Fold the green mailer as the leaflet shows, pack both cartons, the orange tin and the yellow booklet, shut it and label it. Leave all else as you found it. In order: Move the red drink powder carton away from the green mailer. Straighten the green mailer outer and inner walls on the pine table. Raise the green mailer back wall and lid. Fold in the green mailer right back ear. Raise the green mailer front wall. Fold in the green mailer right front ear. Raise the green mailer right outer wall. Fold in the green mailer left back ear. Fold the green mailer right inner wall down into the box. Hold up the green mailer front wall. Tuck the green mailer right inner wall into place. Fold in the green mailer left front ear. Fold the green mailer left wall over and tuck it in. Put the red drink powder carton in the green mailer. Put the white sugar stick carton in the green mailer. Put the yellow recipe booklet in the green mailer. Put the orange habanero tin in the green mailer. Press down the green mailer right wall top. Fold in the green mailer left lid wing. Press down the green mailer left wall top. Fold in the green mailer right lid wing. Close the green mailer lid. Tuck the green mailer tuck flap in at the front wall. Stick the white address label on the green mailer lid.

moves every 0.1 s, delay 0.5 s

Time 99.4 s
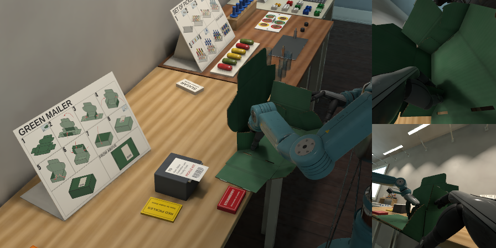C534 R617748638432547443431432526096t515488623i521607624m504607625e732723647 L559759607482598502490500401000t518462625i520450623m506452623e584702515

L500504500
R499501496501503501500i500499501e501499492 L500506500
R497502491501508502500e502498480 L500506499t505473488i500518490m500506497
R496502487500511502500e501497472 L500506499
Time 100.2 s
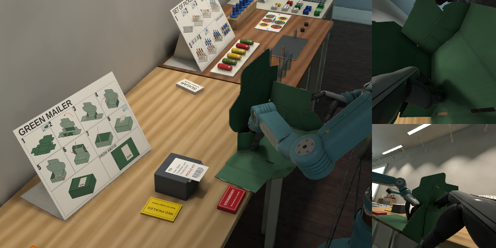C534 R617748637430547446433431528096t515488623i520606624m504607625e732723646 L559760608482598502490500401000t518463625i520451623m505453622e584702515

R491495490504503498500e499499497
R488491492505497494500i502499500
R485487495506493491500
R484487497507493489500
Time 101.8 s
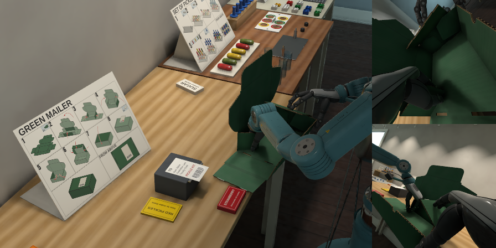C534 R606742628440573468420444522096t515488623i522599626m504607625e714725680 L559760608481598502490500401000t518463625i520451623m505453622e584702516

Lm501507496
Rt501502500i499495501
Ri500494501 Lm502508495
Rt500501500
Ri500494501
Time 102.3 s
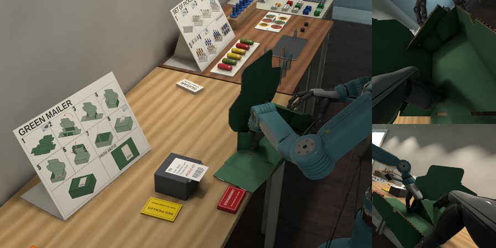C534 R605742628440573467420444522096t516488623i521599626m504607625e713724681 L559760608481598502490500401000t518463625i520451623m504453622e584702516

Rt499501500i500494502
Rt500502500i500493502
Rt500502500i500496501
Rt500503501i500498500 Lm502509494
Ri500499500
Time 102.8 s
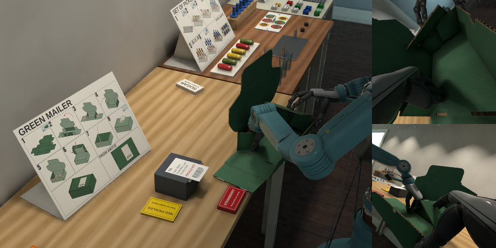C534 R605742628440573467420444522096t516489623i521597626m504607625e713724681 L559760608481598502490500401000t518463625i520451623m503453622e584702516

Ri500500499 Lm501507495
Lm499504498
Rt500502500 Lm499503499
R499501500
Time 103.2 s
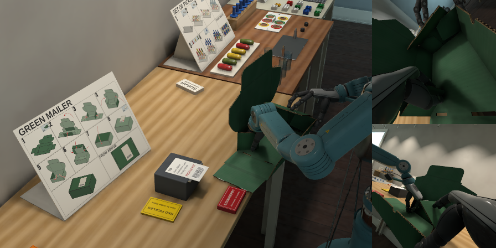C534 R605742628440573467420444522096t516491623i521596627m504607625e713725681 L559760608481598502490500401000t518463625i520451623m503453622e584702516

Rt499501500 Lm500506496
Rt499501500i499497501
Ri499496501
Ri499495502 Lm501507495
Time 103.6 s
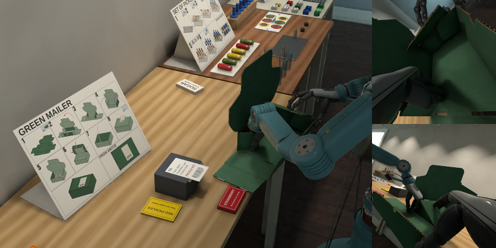C534 R605743628440573467420444522096t516491623i521598626m504607625e713724681 L559760608481598502490500401000t518463625i520451623m506453622e584702516

Ri500494501
Ri500494501 Lm502508495
Ri500495501
Ri500496501
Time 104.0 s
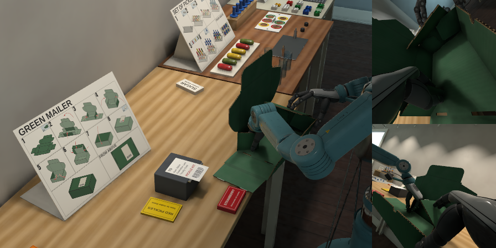C534 R605743628440573467420444522096t516492623i521598625m504607625e713725681 L559760608481598502490500401000t518463625i520451623m504453622e584702516

hold
hold
hold
Ri500497500
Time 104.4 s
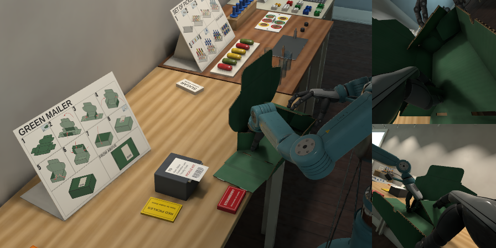C534 R605742628440573467420444522094t516492623i520596626m504607625e713725681 L559760608481598502490500401000t518463625i520451623m503453622e584702516

hold
Ri500497501
Ri500496501
hold
Ri500498500
hold
Ri500499500
hold
hold
Lt505473488
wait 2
Rt500500499
Ri500497501
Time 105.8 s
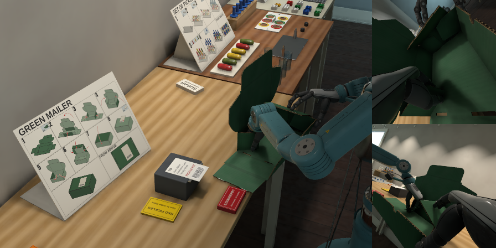C534 R605743628440573467420444522094t516492623i521597626m504607625e713725681 L559760608481598502490500401000t518463625i520451623m503453622e584702516

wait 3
Ri500498500
Ri500499500
hold
Ri500498501
Rt500499501
Rt499497501i500499500
Rt499497501i500500499
Rt500498500i501501499
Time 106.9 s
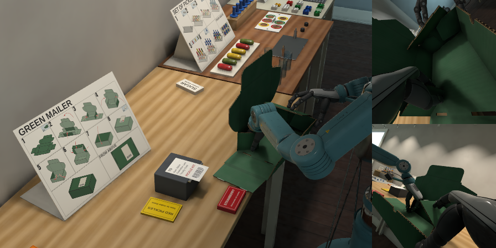C534 R605743628440573467420444522095t516492622i521597626m504607625e713725681 L559760608481598502490500401000t518463625i520451623m503453622e584702516

Rt500499500
Ri500498501
Ri500497501
hold
R499501500498499500500i500498500
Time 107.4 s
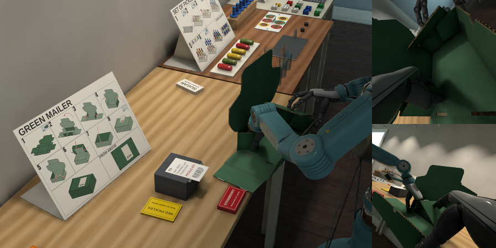C534 R605743628440573467420444522096t515489623i521597626m504607625e714725681 L559760608481598502490500401000t518463625i520451623m503453622e584702516

R498501501493496501500i500499500
R498501502490493503500t500502501
R498501502489493503500
R497502501488493503500
R496502502488493503500
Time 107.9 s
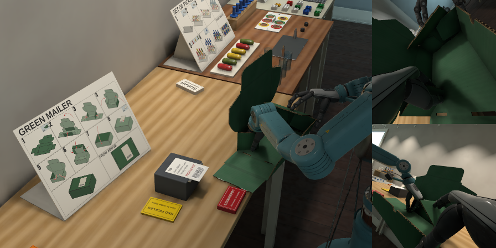C534 R605743628440573467420444522096t515487623i521597626m504607625e714724681 L559760608481598502490500401000t518463625i520451623m503453622e584702516

R496502502488493504500t500503501
R496502501489493503500i500499500
R495502502489493502500i500503500m500499500
R492502504488495500500i500508499
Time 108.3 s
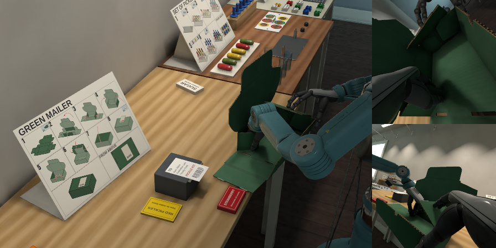C534 R605742628441566454420444523096t515487623i521597626m504607625e715723683 L559760608481598502490500401000t518463625i520451623m503453622e584702516

R489503505487496498500i500508498
R487503506487497497500t499501500i500505498e489506496
R487502507490497497500 L500506500500499499500t504473489m502508496
R490502507495496498500m499498501 L500506501500497499500
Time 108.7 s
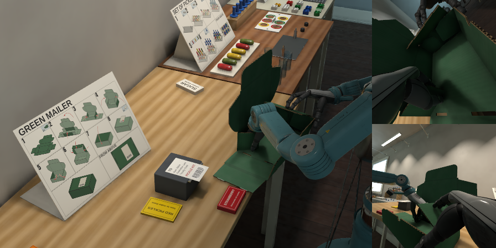C534 R604742628443554438421444524096t516488623i521596626m504608625e716723682 L559760608481598502490500401000t518463625i520451623m503453622e584702516

R492502509498496499500 L501506502500496499500m501505498
R493502510500496500500 L502506502500495500500m498499500
R493501510501496500500 L502506502500495500500
R493501510500495500500 L502506503501495499500m499503498
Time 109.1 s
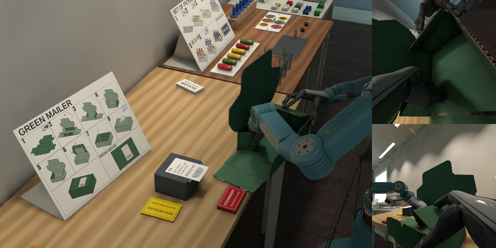C534 R601742630448541425419450529096t516488623i521602625m505607625e712725681 L559760608481598502490500401000t518463625i520451623m503453622e584702516

R493501510500495500500t498503501 L502506503501495499500m500506498
R493502509500495499500m498499500 L502506503500495499500
R493501509500495499500 L502506503500496499500
R493501510501496500500m498498500 L503506503500496499500
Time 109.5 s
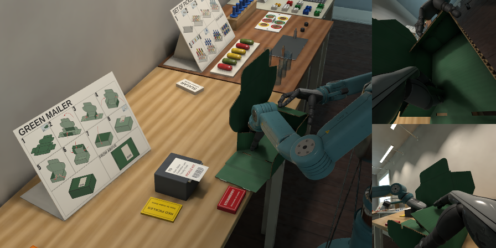C534 R599743633454538420416452526096t516487623i521601626m505606625e708724684 L559760608481598500496500400000t518463625i520451623m506452623e584703516

R494501508501497500500t498504500 L503506503500496499500
R496501504
hold
Rt499503501
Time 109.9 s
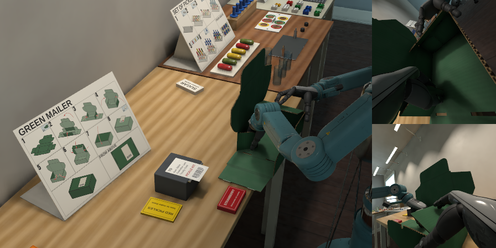C534 R597743637460538417414452520096t516487623i521601626m505607625e704723689 L558760609481598499503500400000t517463625i520451623m505452623e585705517

Rt499503501
Rt500504501
hold
Rt500502500 Lt506473488m500505496
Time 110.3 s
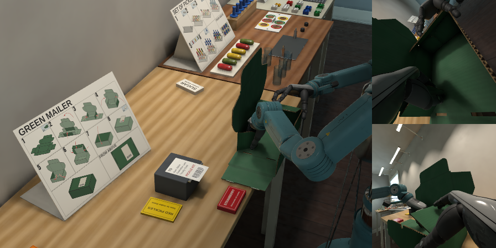C534 R595743640464538415413452515096t515490623i521601626m504606625e701721691 L558760610481598498508500400000t517463625i520451623m505452623e586706518

Rm499498501
hold
hold
hold
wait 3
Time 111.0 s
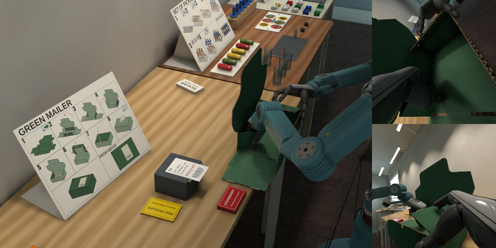C534 R595743640464539415414452515096t515492623i521601626m504607625e701721691 L558760610481598498508500400000t517463625i520451623m504452623e586706518

Rm500499500
hold
hold
hold
Rm499499500
hold
hold
hold
Rm499499500
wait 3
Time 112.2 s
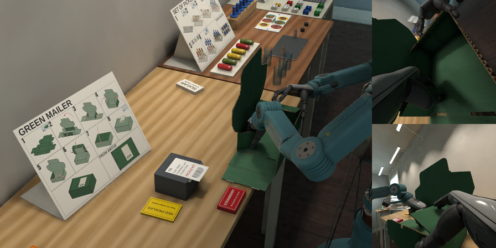C534 R595743640463539415414452515096t516492623i521602626m504606625e701721691 L558760610481598498508499400000t517463625i520450623m504452622e586706518

hold
Rm499499500
hold
Rt499501500
hold
hold
hold
hold
hold
hold
hold
hold
Rm499500500
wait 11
Rm499499501
hold
hold
hold
hold
Rm499500500
Re500503496
Re502507489
Re504510483
Rt498501500e504511480
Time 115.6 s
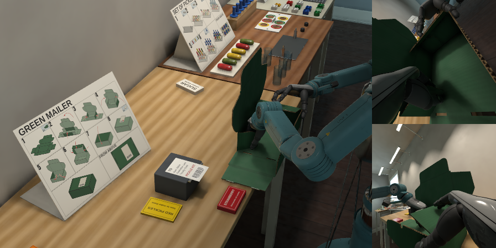C534 R595743640463539415414452516096t516492623i521602625m504606626e701721691 L558760610481598498508499400000t517463625i520450623m504452622e586706518

Re503512477
Rt499501500m500499499e502512474
R499501499502501498500e502508481
R498501498507503495500e503499501
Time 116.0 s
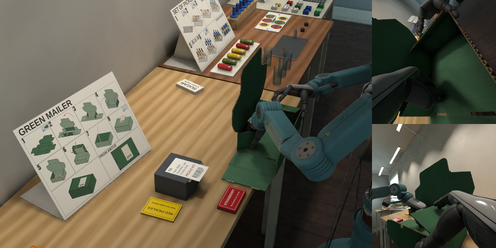C534 R595743640463539415414452515096t516492623i521602625m504606626e701723689 L558760610481598498508499400000t517463625i520450623m504452622e586706518

R497500498511504494500 Lt507473488
R497499498512504493500m499499501
R497499498511505493500
R497498496511505494500m498499501
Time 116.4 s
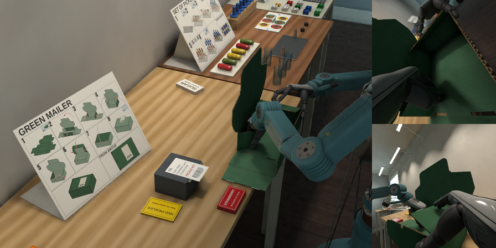C534 R595743640463539416413452516096t515492623i521602625m504607625e703728680 L558760610481598498508499400000t517463625i520450623m504452622e586706518

R497498496511504495500
R497499497511505494500t501501501
R497500499512505493500
R496501499512505493500t501501500
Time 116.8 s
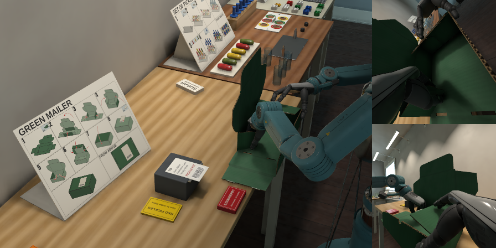C534 R594743639463555425410458514096t514492623i521602625m505607625e703724686 L558760610481598498508499400000t518463625i520450623m504452622e586706518

R496501499512505493500t501501500m500499500
R497500498512505493500
R497500498512505493500
R497500498512505493500
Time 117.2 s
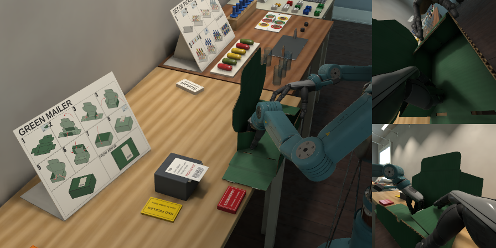C534 R593742638463569437408463514096t515491623i521602625m504606625e703726683 L558760610481598498508500400000t518463625i520450623m504452622e586706518

R496500498512505493500
R496501498512505493500
R497501499510504494500
Rm499500501
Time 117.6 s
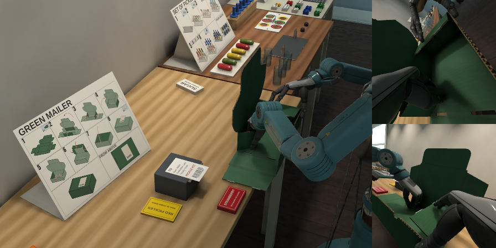C534 R592743638467582453406470515096t516490623i521603625m504606625e700731673 L558760610481598498508500400000t518463625i520450623m504452622e586706518

hold
R499501500
hold
Rm499500500
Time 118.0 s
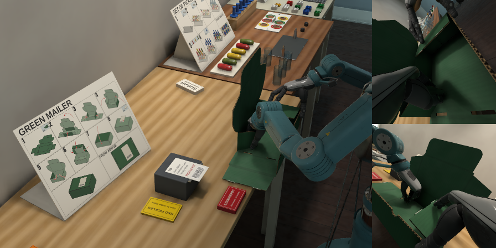C534 R591743638472591470404476517096t516490623i521603625m504606625e694733665 L558760610481598498508500400000t518463625i520450623m504452622e586706518

hold
hold
hold
Rm499500499
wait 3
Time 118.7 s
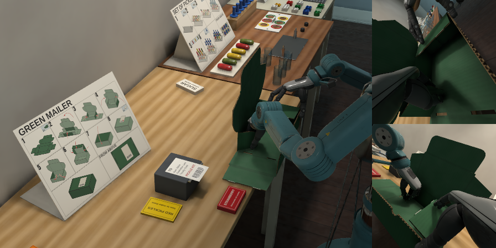C534 R591743638473592473404477518096t516490623i521603625m504606626e692734664 L558760610481598498508500400000t518463625i520450623m504452622e586706518

hold
hold
Rm500499500
Rm500499501
hold
Rt500502500m500499501
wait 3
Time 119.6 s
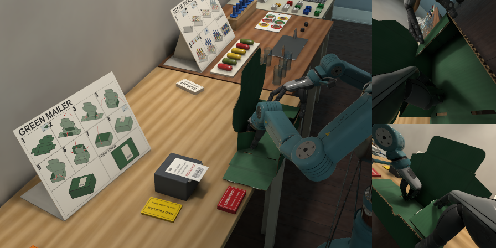C534 R591743638473592473404477517096t516490623i521603625m504607625e692734664 L558760610481598498508500400000t518463625i520450623m504452622e586706518

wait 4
R499505501499502492500t499508503i500496500m500495500e488500502
R498509503498503485500t499507502e477498508
R498511504497503482500i500498500e472495512
R499511505498504482500i500505499m500499501e473495509
R500510505502505483500t499508502i500504499m500498501e473494507
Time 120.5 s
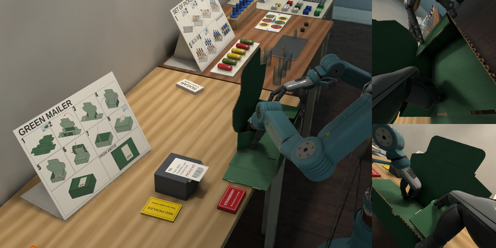C534 R591743638473592473404477518096t516491622i521604625m504607625e692734664 L558760610481598498508500400000t518463625i520450623m504452622e586706518

R500508505505505485500t499511502i500501500m499496501e473493509
R500506505506504489500t499510501e478493509
R500505505506503492500t499513502i500497501m498495501e485494508
R500505504506502494500t499513502i500497501m498495501e488494507
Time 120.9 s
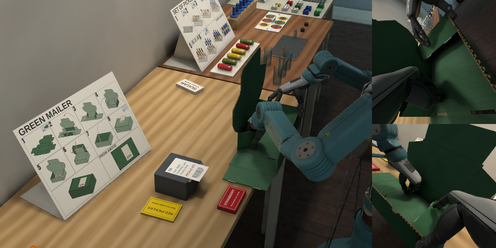C534 R591746639490595471402497522091t516494624i521596627m505605625e685733667 L558760610481598498508500400000t518463625i520450623m504452622e586706518

R500505504506502495500t499510501i500499500m498496500e489495506
R500505504506502495500t499508501e490496503
R500505504506502495500
R500504504t499506500i500504499m499499500
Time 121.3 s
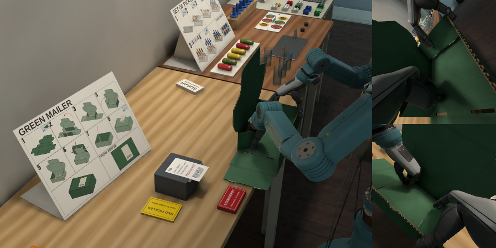C534 R592749640507597477405513528088t516498625i521598627m506605625e674730670 L559760610481598498508500400000t518462625i520450623m504452622e586706518

Rt499504500i500506498
Rt499502500i500507498m499500500
R500503502t499500500i501507498
Rt499500500
